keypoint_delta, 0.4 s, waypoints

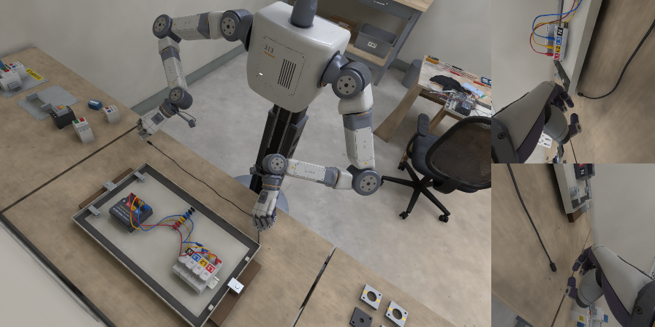R -292 895 868, -55 79 27, -45 -1 -89, 5, tips 18 32 106, 18 61 108, 6 44 74, -10 40 66, -21 39 59. L 206 894 475, 45 79 -42, 69 0 72, 5, tips 17 -32 107, 18 -61 108, 6 -44 74, -10 -40 66, -21 -39 60. Base. Camera 942, 11 76 64, 99 -14 0

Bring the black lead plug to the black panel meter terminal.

R508499479522500526508500523t500500500i500499500m500500500r500500500l500500500 L500500500t500500500i500499500m500500500r500500500l500500499 B500500500
